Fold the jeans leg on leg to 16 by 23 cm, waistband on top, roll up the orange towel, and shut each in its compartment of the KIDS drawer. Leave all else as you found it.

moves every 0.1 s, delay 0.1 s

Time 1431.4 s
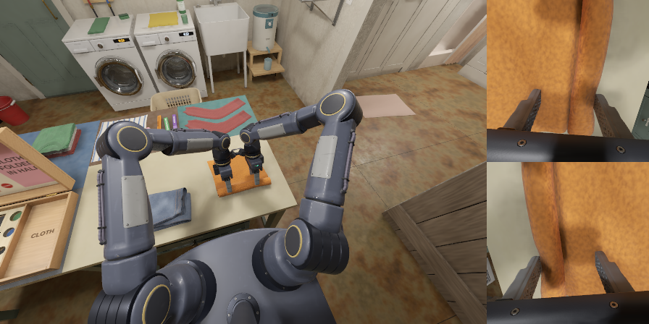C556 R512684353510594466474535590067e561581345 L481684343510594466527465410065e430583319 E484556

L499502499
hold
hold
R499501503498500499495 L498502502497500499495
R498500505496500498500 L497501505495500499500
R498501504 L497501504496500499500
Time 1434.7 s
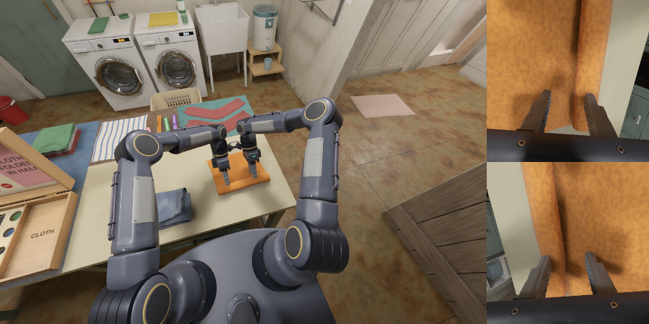C556 R510684357515584448476554581042e555590350 L480684348515584449523447419041e431595323 E484556

R499503502494500497490 L499503499490500498500
R499503502495500498490 L499503499492500498500
L500503498
R500502498499500500503
hold
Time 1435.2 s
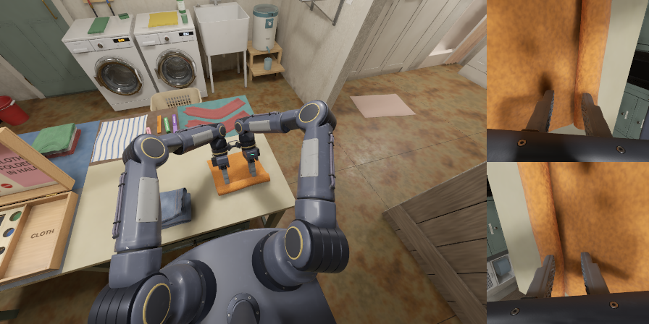C556 R510684358517580443478559577032e552594351 L480684348517579441522439424034e432600325 E484556

hold
hold
hold
hold
hold
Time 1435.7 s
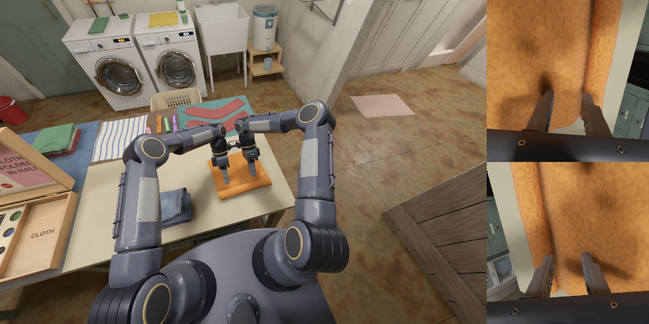C556 R510684358517580442478560577034e552594351 L480684349517579441522439424034e432600325 E484556

hold
hold
hold
hold
hold
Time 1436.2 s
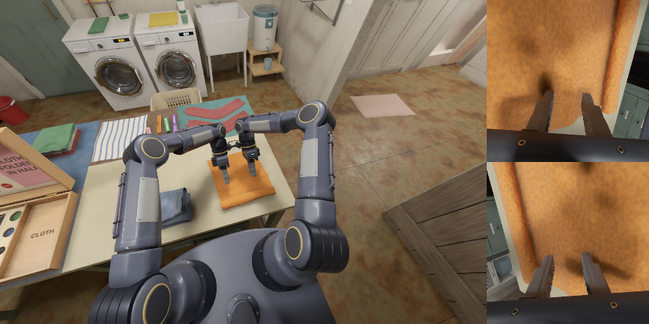C556 R510684358517580442478560577034e552594351 L480684349517579441522439424034e432600325 E484556

hold
hold
hold
hold
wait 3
R500498499504500502500 L500499498503500501500
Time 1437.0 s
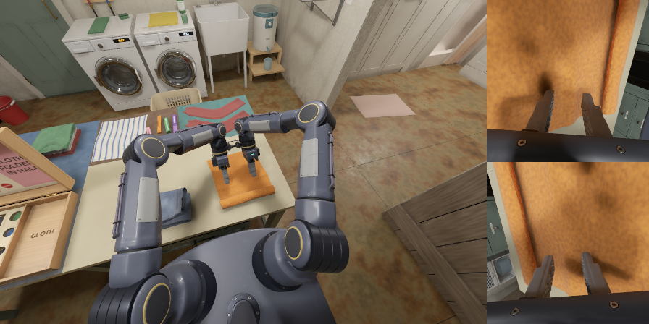C556 R510684358517580442478560577034e552594351 L480684349517579441522439424034e432600325 E484556

R500495499508500503500 L500495498507500502500
R500492498509500503500 L500492498509500502500
R499490498508500503500 L500490498509500502500
R499493499505500502500 L500493499
hold
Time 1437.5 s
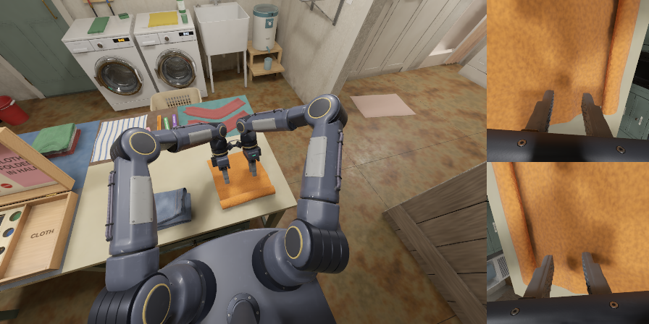C556 R510681357513587453476549584035e556587348 L480681348514586451524449417034e431592322 E484556

hold
hold
R501497494503500501540 L501498495504500501540
R503496489507500501540 L502496490507501502540
R504494484510500502540e514481487 L504494485511501503540
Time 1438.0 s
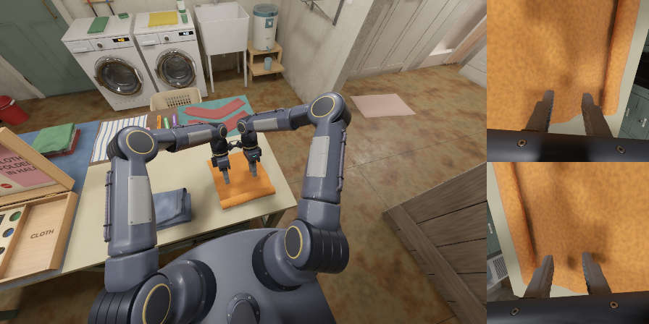C556 R511680356512589456475546585035e557585347 L480680347513588454525453415034e430590321 E484556

R505494481512500503540 L504494482514500504540
R506495480513500504540 L505495480515500504540
R505497480514500504538 L505497480514500504529
R505499480512500504500 L505499479513500503500e505476487
R505500480511500503500 L505500479511500503500
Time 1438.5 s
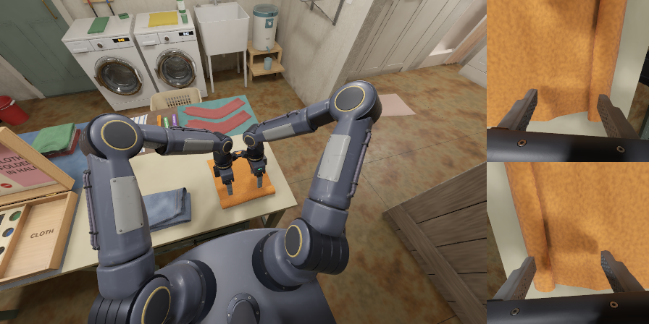C556 R513678347507597478473523593088e564571338 L483678338506597478527477406074e431573314 E484556

R505501481511500503500 L506501479510500503500
R505501481510500503500 L506502479510500503500
R504501484508500502500 L504502481509500502500
R502502489506500502500 L503501487506500502500
R501501494 L501501493503500501500
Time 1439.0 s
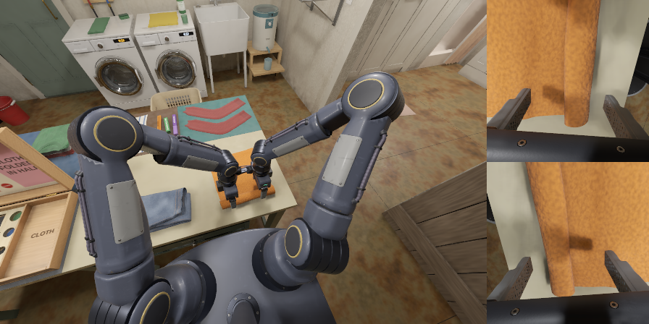C556 R516679338502600495472505596090e565562330 L485679328502600495527495404090e438562307 E484556

R500500497
hold
hold
R499501500500500500489 L500501500500500500491
R499504501501500500500 L500503501501500500500
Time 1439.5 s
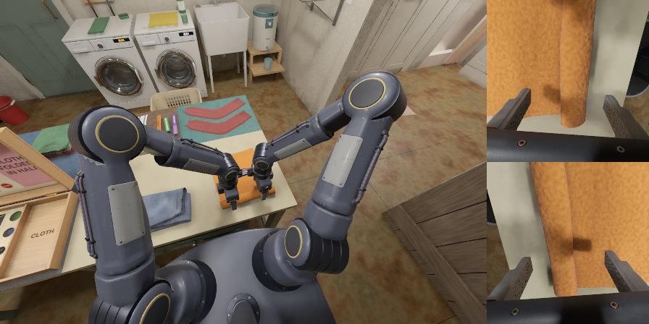C556 R516679337501600497472503596090e565561329 L486679327501600497527497404090e440561306 E484556

R499507503 L499506502
R499508503 L498508502
R498509502501500500500 L498509503501500500500
R499509501 L499510502
R500509500 L500509500
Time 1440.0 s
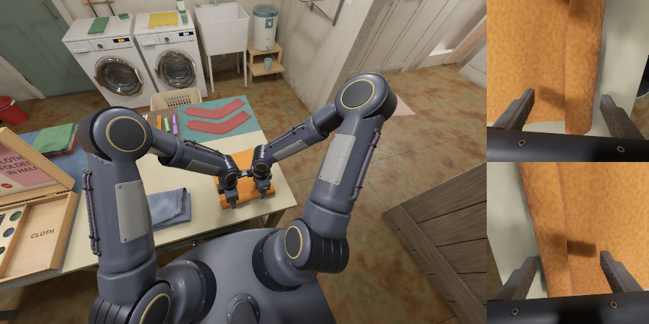C556 R515684339501600498472502596079e563563332 L485684328501600498527498404081e441563308 E484556

R500509500501500500500 L500508499
R499507499 L500507499
R499505498 L500506499
Re502505502
R500501499
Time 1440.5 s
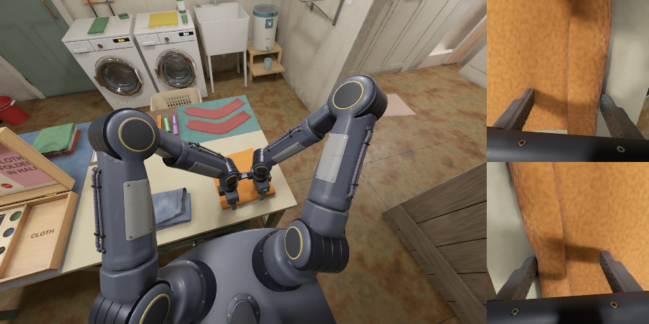C556 R515688339501600499472501596079e561566335 L486688329501600499528498404081e443565310 E484556

L499501499500500500500
hold
R500500499499500500490 L499500499499500500490
R500499500496500499490 L499500501496499500490
R500498501493500498490 L498499502494499499490
R499499501 L498499502495500498500
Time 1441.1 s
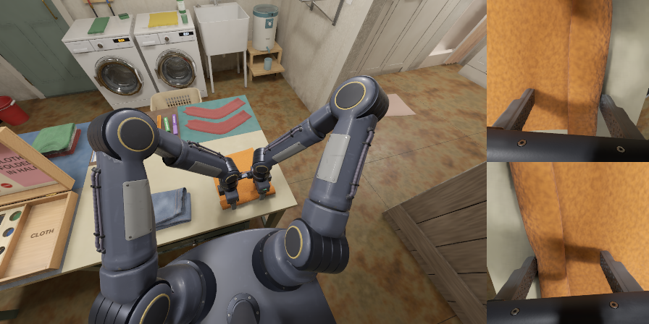C556 R515687339501600497472503596079e563567335 L485687329501600497528497404080e442566310 E484556

L499500499498500499503
R500500498499500500504 L499501498499500500500
hold
hold
hold
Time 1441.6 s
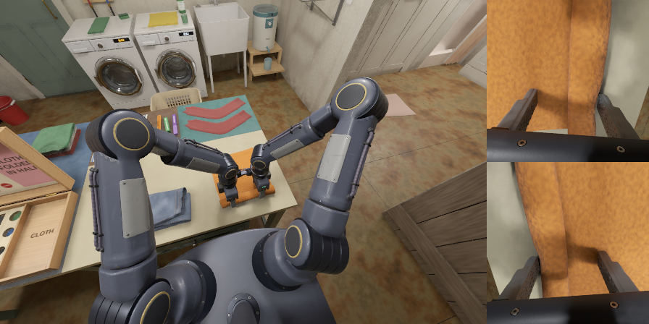C556 R515687340502600493472507596072e564568336 L485687330502600493528493404074e440567311 E484556

hold
R499499500494500498493 L499499499494500498493
R499498501490500496500 L499498500490500497500
R499499501492500497500 L499498500492500497500
L499500498496500499500
R500501498
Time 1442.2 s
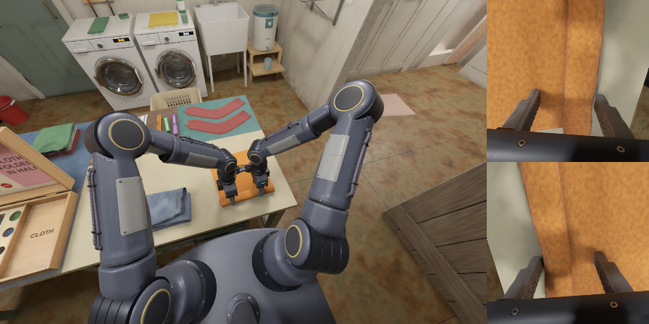C556 R515686340505599484472517595065e564570337 L485686330505599485528484405067e435571313 E484556

hold
hold
R500501498498500500503
L499501498499500500503
hold
hold
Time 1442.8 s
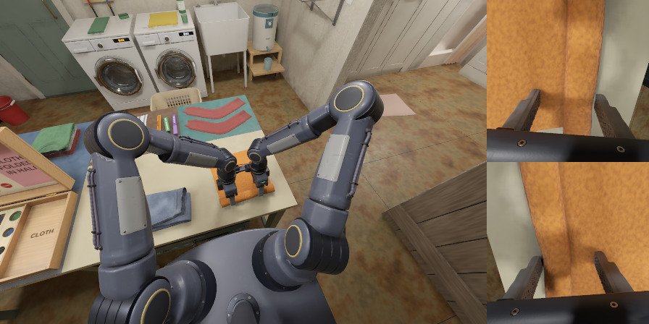C556 R515686340505598483472517595065e564571337 L485686330505599484527484405067e435571313 E484556

R499500500495500498492 L499500499494500498495
R499499501492500497500 L498498501489500497500
R499499501493500498500 L498499501491500497500
L499501499496500499494
hold
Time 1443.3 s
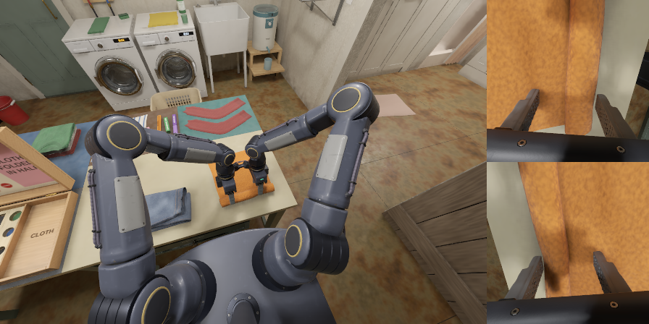C556 R515685341507597476473525593060e564573339 L485685331507597475527474407068e432575315 E484556

hold
hold
R500501498
R500501498499500500503
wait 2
R500500500495500498494 L499502501495500498492
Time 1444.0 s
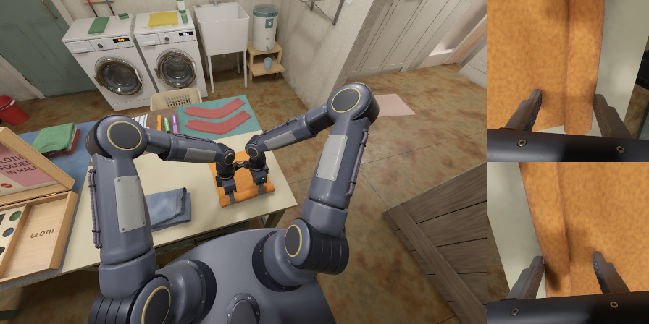C556 R515685341507597476473526593060e564573339 L485685331507596474527473407064e432575315 E484556

R499500502492501497490 L498501503492499497500
R499500501493501498490
R500501500497500500490
R500501498499500500503
hold
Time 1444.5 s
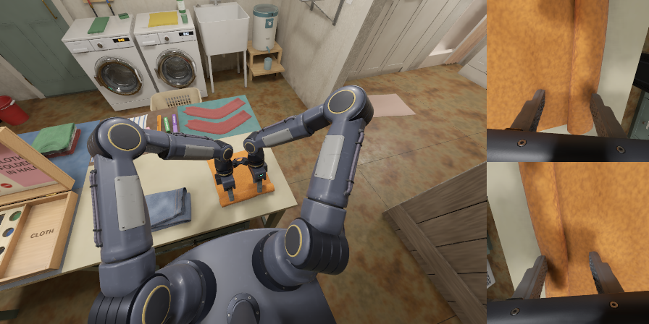C556 R515684342509594468474533591052e564576341 L484684332510594469527467409055e430578316 E484556

hold
hold
hold
hold
R500501501496499499490 L499502499494501499490
R499501503493499498490 L499502500490501498490
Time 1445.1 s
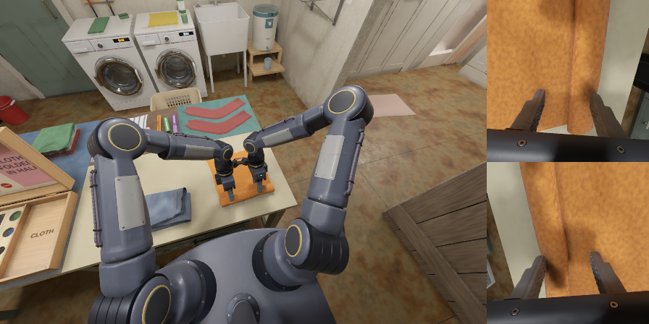C556 R515684342509594468474533591055e564576341 L484684332510595469527467409055e430578316 E484556

R499502503495500499490 L499502500492501498490
hold
hold
R501501497499500499504
hold
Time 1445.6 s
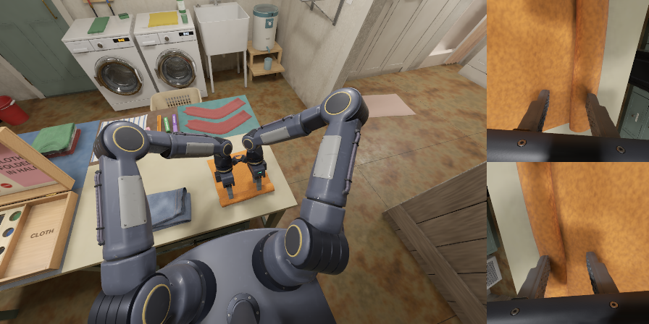C556 R514684343511592463474538589045e563578343 L484684333511591460525459412045e429582318 E484556

hold
R500501498 L500502497499500500503
hold
hold
hold
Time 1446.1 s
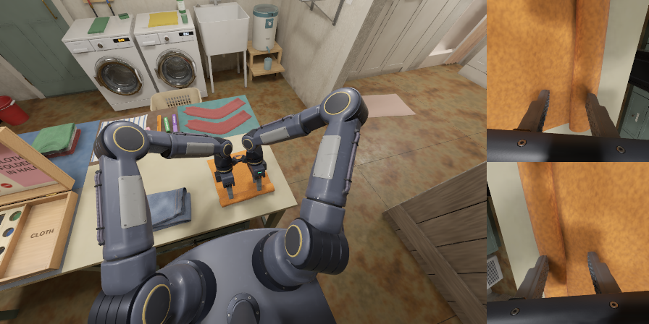C556 R514684343511592463474539588048e562578343 L484684333511591460525459412047e429582318 E484556

hold
hold
R501502496503500501513 L501503495505499501516
R501501493506500503500 L502503492509499502500
R501501493
L500503495502500500500
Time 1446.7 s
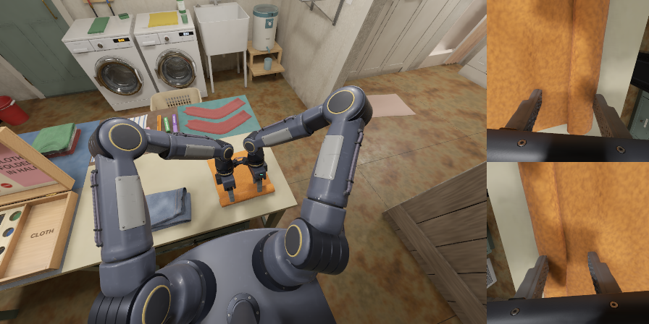C556 R515684342509594468474534590049e563576341 L485684332509594468527467409063e430579317 E484556

L500502497500500500500
hold
hold
hold
R501503496506500501514 L500503493505501501516
R502504493512500503500 L501505489510501503500
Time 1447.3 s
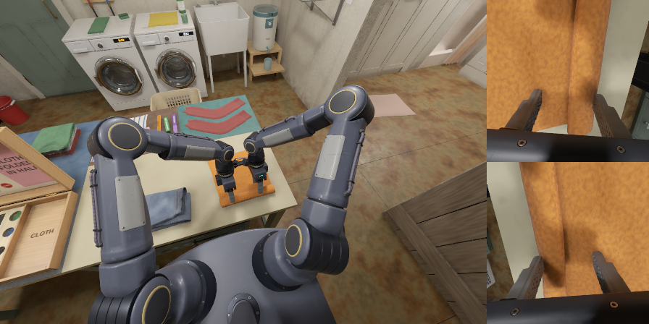C556 R515684341509594468474533590061e564576341 L485684332509595469527468409063e430577316 E484556

R502503492509500502500 L501504490507500503500
L501502495502500501500
L499502499
hold
hold
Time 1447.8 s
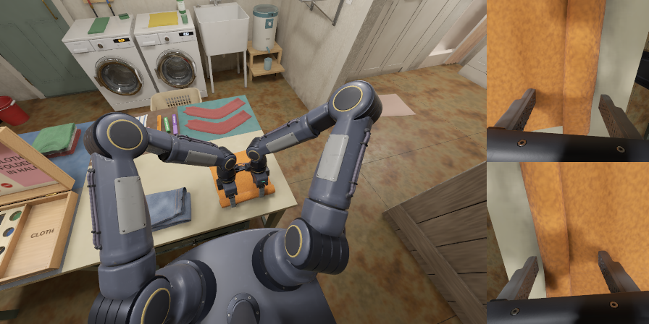C556 R515685340507598479473522594074e564571338 L485685329506598479527479406079e434572314 E484556

hold
R500505500507500502500 L499505499507500502500
R500507501513500504500 L499507499513500504500
R500505499510500504500 L500506498510500503500
R500503499504500502497
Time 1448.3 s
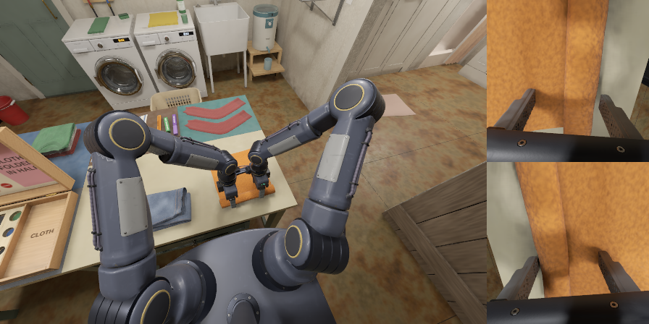C556 R515686340504599489472512595075e563568336 L485686329503599489527489404079e438569312 E484556

L499501499500500500497
hold
R500501499499500499508
hold
hold
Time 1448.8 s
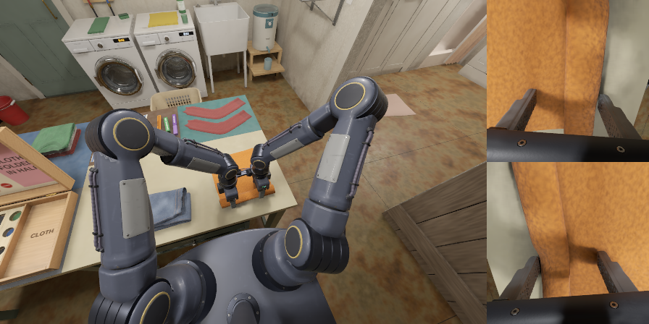C556 R515687340502600493472508596072e563567335 L485686329502600493528493404076e440567311 E484556

hold
hold
hold
R500500500496500499490 L499501500496499499490
R499499501494500498490 L499500501493499498490
R499500502495500499490 L498501501495500498490
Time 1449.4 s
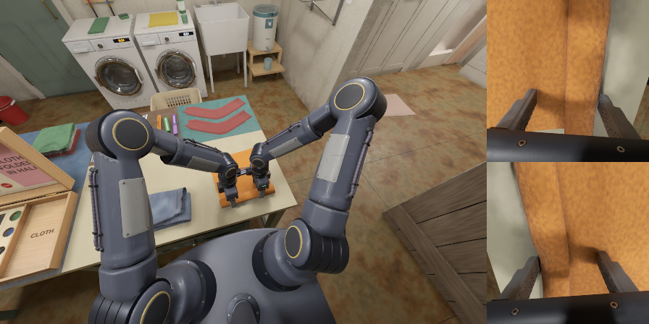C556 R515686340503599490472511595072e563568336 L485686330503599490528489405076e439568312 E484556

L498502500497500499500
R500501499
R500501498499500499503 L500502498499500500503
hold
hold
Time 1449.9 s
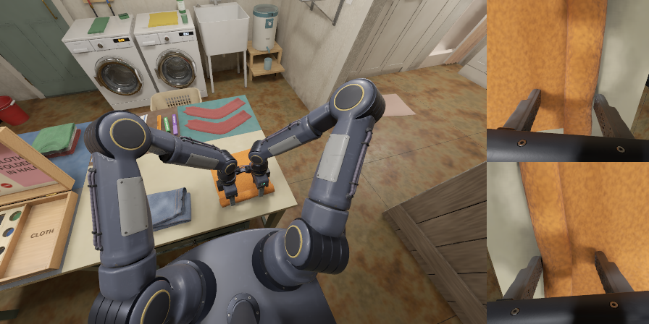C556 R515686341504599487472513595065e563569337 L485686330504599487528487405066e437570313 E484556

hold
hold
R499500501496500499490 L499501500495500499490
R499499502493500498490 L499500502493500498500
R499500502495500498490 L498501501494500498500
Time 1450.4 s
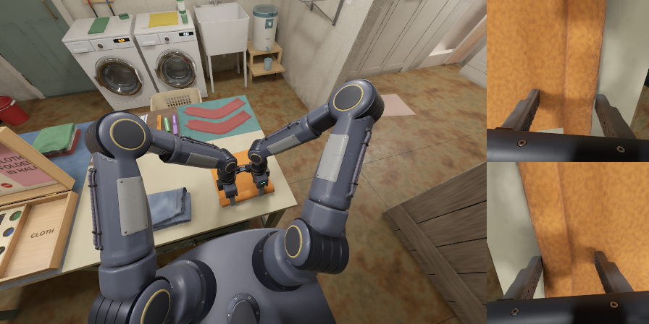C556 R515686341504599484472517595065e563569337 L485686331504599484528484405069e436570313 E484556

R500500500498500499490 L499502499
R500500499499500500503
hold
hold
hold
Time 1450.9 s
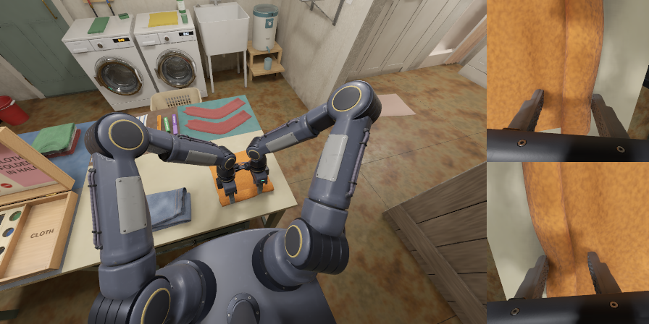C556 R515686341505598481472520594048e563571338 L485686331505598481528481406059e434572314 E484556

hold
hold
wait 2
R499501501495500498490 L499501500495500499490
R499500503491500497490 L498500502491500498490
R499500503493500498490 L498501502493501498490
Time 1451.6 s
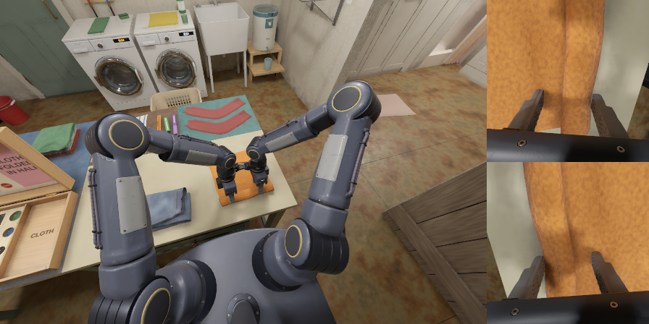C556 R515685342506597479473522594058e563572339 L485685332506598480528479406059e433573315 E484556

hold
R500502498499500499490 L500502497499500499500
hold
R500501498499500500510
hold
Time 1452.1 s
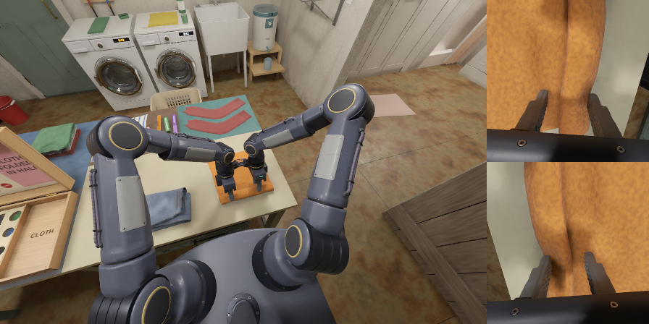C556 R514685343508596473473528592040e563574340 L484685333508596474527473407049e432576315 E484556

hold
L499501497499500500503
hold
hold
hold
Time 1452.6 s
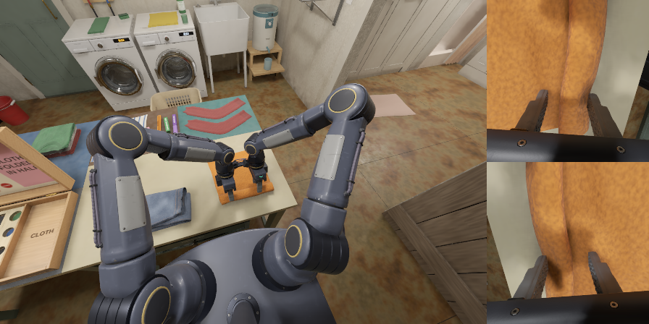C556 R514685342508596473473528592050e563574340 L484685333508596474527473408049e431576316 E484556

hold
hold
R499501501496500499490 L499501501494500499490
R498500503493500498490 L498501503490500498500
R498500503494500498490 L498501503492500498500
hold
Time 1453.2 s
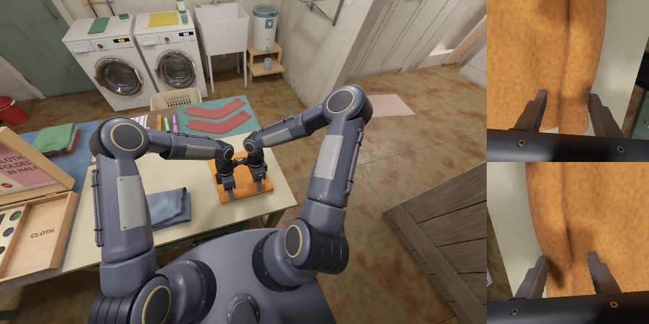C556 R514685343509594468474533591041e562576342 L484685333509594468527466410051e430579317 E484556

hold
hold
R500501499
hold
R500501499500500500503
R500501499500500500503
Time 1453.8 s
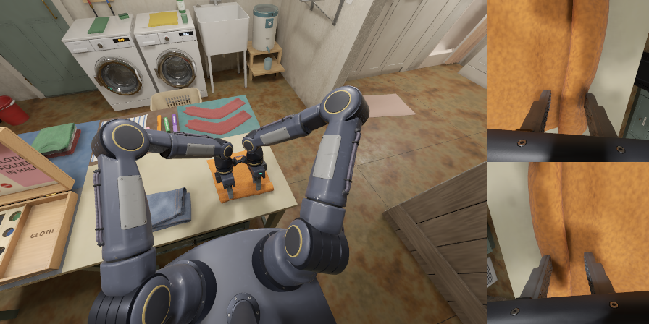C556 R514685343510594466474535590040e562577342 L484685334510593465526464410041e430580317 E484556

R500501499500500500497
R500501500498500500490 L499502498498500499490
R500501502493500498500 L499501499493500497490
R499501504489500497500 L498501501488500496490
R499500503491500498500 L499502501490500497500
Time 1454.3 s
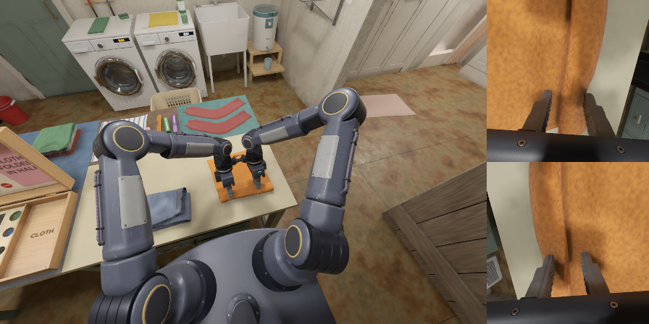C556 R514685344512591460474542587032e561579343 L484685334512591460525458413032e429582318 E484556

L499501499496500499503
hold
hold
R500501500500500500503
R500501500500500500503
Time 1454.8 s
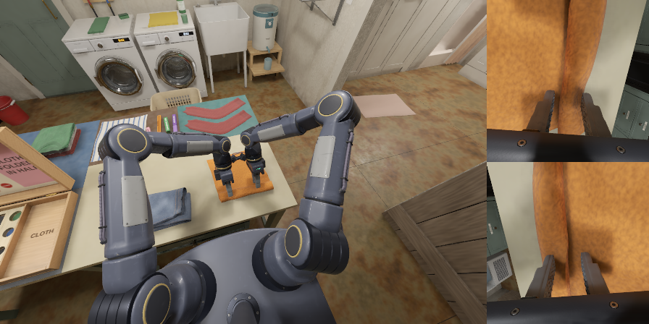C556 R514684345513589455475546585032e561582345 L484684335514588454525452416033e428586320 E484556

R500502499500501499503
R500501499501501499503
R500502500501500500500
R500502500
hold
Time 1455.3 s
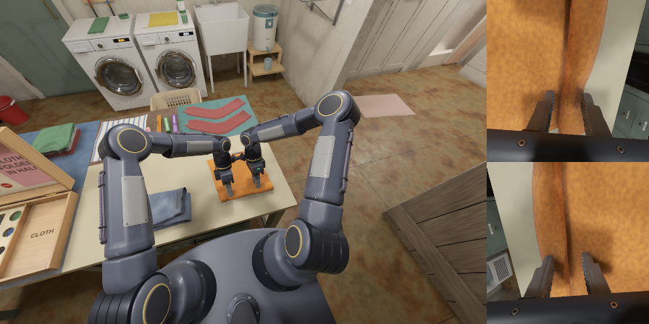C556 R514684345513589456475546585034e560582345 L484684335514588454525452416033e428586320 E484556

hold
hold
R500496501506500502500
R500491501510500503500
R499491500508500502497
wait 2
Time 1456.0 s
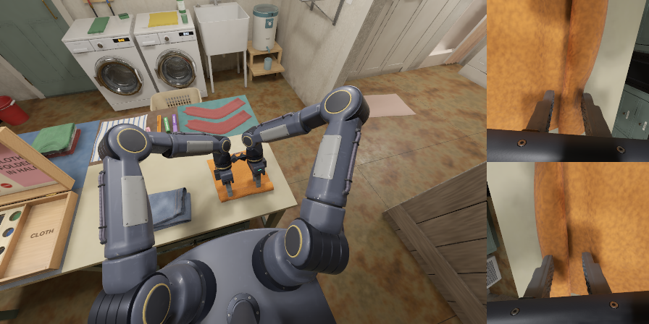C556 R514682345510593464474537589035e562576342 L484684334514588454525452416033e428586320 E484556

hold
hold
hold
R501498497506500502540e506494495
R501497496511500503540
R501496495514500504540
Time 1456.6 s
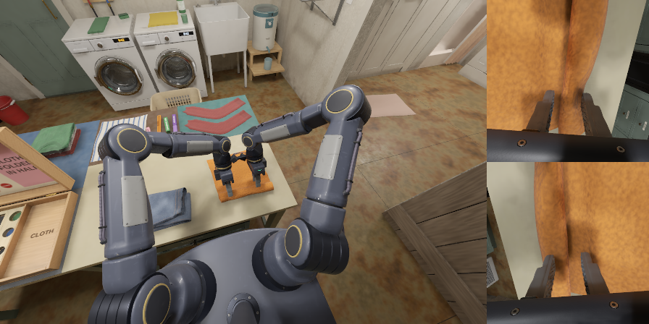C556 R514682345509594468474534590032e563575340 L484684334514588454525452416033e428586320 E484556

R501496495514500504540
R501496495513500504540
R500496495513500504540
R500497496508500502528
hold
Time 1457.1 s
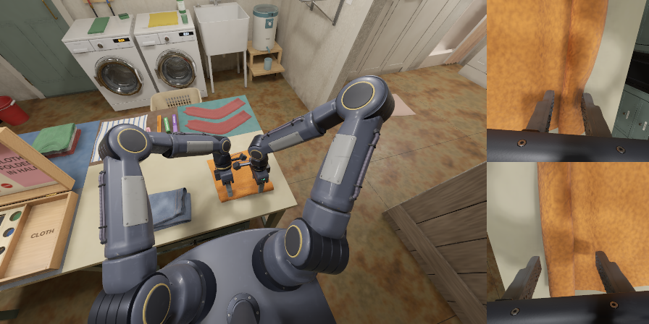C556 R514680343502600492472508596072e565564332 L484685334514588454525452416033e428586320 E484556

hold
R499500500500500500500
hold
hold
hold
R500502500501500500496
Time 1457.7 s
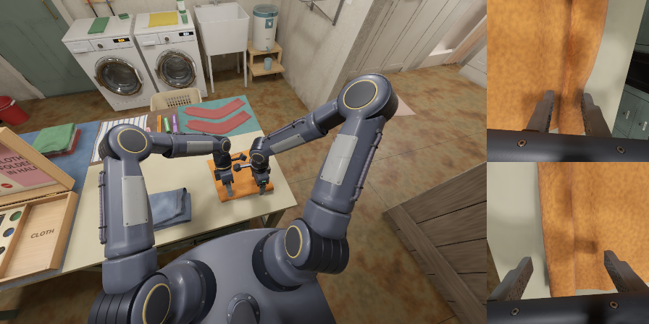C556 R514680343502600494472506596088e564564332 L484685334514588454525452416033e428586320 E484556

R499505501
R499508501502500501500
R499510502503500501500
R499511501503500501500
R499511500
